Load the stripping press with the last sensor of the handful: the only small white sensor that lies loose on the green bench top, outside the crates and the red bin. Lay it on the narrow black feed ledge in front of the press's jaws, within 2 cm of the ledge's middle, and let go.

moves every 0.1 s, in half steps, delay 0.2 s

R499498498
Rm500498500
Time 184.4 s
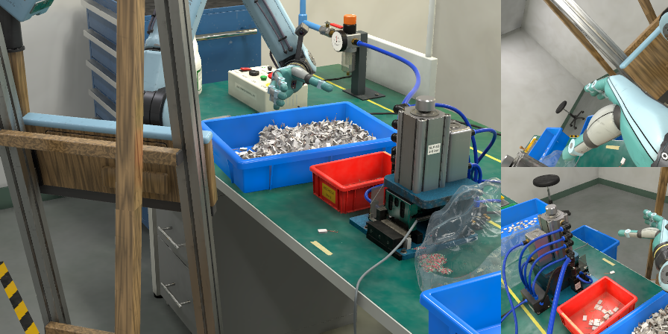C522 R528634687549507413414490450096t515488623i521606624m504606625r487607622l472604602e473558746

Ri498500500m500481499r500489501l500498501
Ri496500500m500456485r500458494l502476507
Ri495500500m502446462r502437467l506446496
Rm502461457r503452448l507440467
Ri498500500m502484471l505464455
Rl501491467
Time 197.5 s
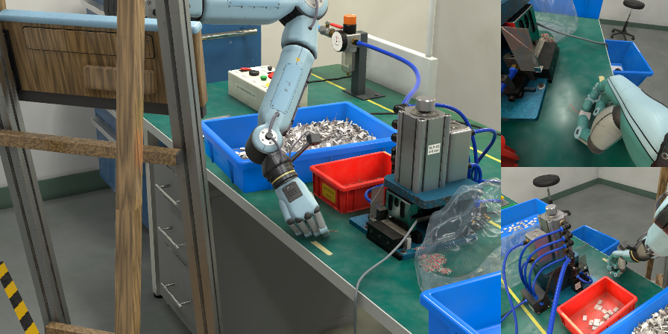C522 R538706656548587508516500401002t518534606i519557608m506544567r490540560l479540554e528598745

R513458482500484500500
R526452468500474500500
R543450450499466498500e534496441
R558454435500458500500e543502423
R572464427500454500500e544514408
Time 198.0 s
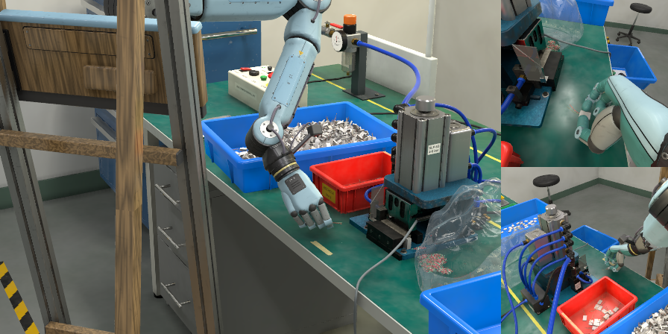C522 R540699654547587512523500403002t517534606i519557608m506544568r490541560l478541554e531594742

R582472424502452499500e544518399
R583484435501454497500e535524409
R578494447499458498500e526526422
R566504467499466498500e516524446
R552508483500476500500t501502499e509520466
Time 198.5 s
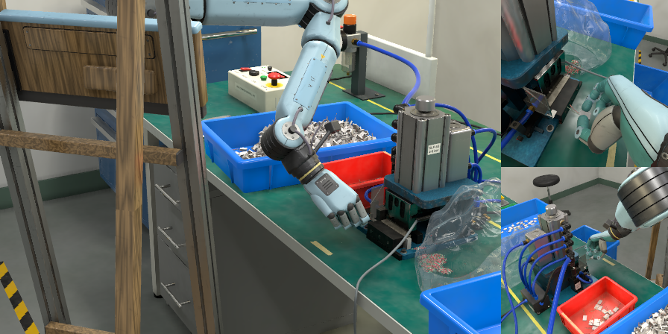C522 R555693640542587526553500415002t517534606i519557608m506544568r490541560l478541554e539596724

R534508495500486500500r499501500e504510482
Re501508493
hold
hold
hold
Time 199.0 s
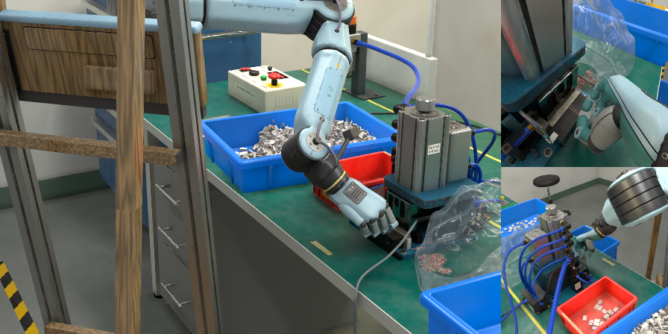C522 R565694636537587533566500425002t518534607i519557608m506544568r490541560l478541554e542600717

hold
R500502500
R500506500502498499500
R503508501
R504506503
R506502503
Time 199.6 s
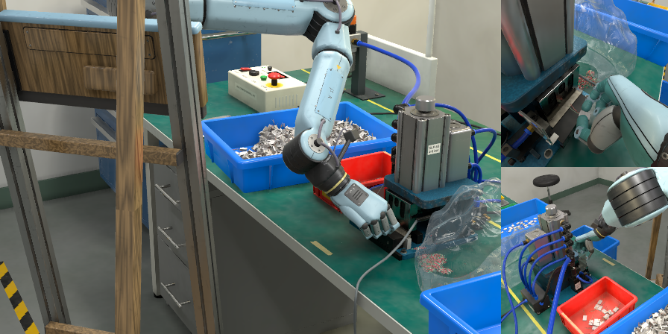C522 R566695636537587533567500426002t518534607i519557608m506544568r490541560l478541554e542600716

R507500505
R509498504
R510498506
R510498506
R507498505
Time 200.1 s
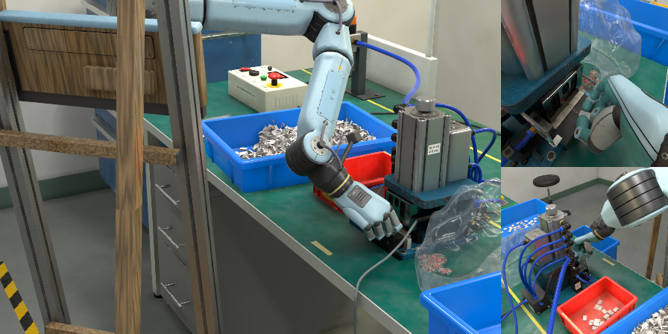C522 R568696637537587534567500426002t518534607i519557608m506544568r490541560l478541554e542600716

R504502503
R501506502
R500508500
R497510499
R497498499t499503498i501496498m500500499r500500499
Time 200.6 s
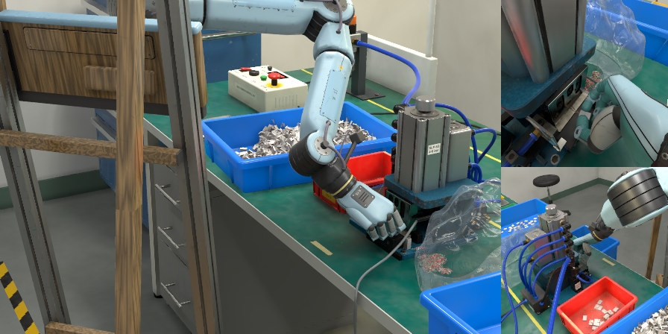C522 R570697638537587534567500426002t518534607i519557608m506544568r490541560l478541554e541600717

Rl501500499
Rm500501498
Ri500496498r500501499
Rl500500499
hold
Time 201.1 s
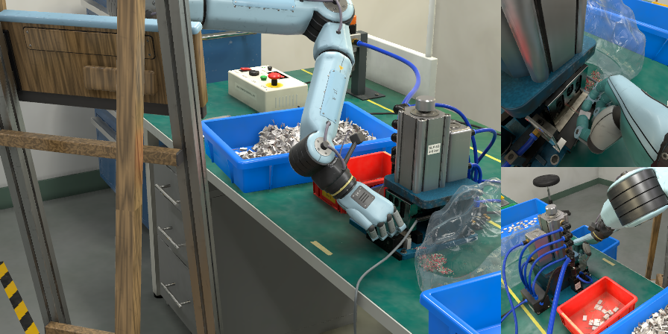C522 R570697638537587534567500426002t518534606i519557608m506544566r490541559l479541554e542600717

hold
Rt500502499i501497499
Rt500501500i500499500
R497498499501500497500t500499500i500501500
hold
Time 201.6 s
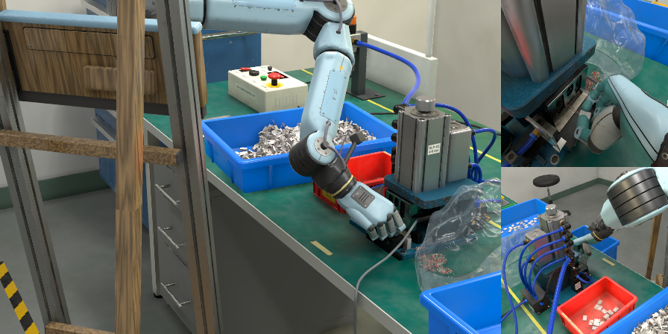C522 R570697638537587534567500426002t518534606i519557608m506545566r490542559l478541553e542600717

R497496499t500498500i500502500
Rt500498500
R497490499502500499500t500496500i499506500m500500502r500499502l500500502
R496482497t500493500i499509499m500499505r500499504l501498503
R488466495503502496500t499492500i499509499m500500506r500499505l501498503
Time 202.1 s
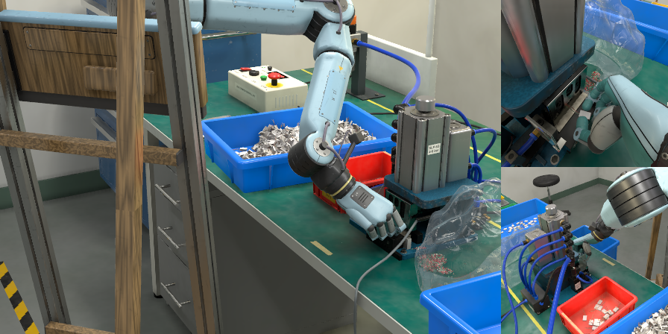C522 R570696638538586534567500426005t518532606i519559608m506545566r490542559l478541553e542600716

R478452489504502495500t499496500m500499505r500499504l501499503e505476488
R460442481505500493500m500500503r500499503l500500502e509474479
R442438472506500494500m500500502r500500502l500500502e511480465
R426442465506500494500l500500502e513488452
R420450461506500494500m500500501r500500501e513500443
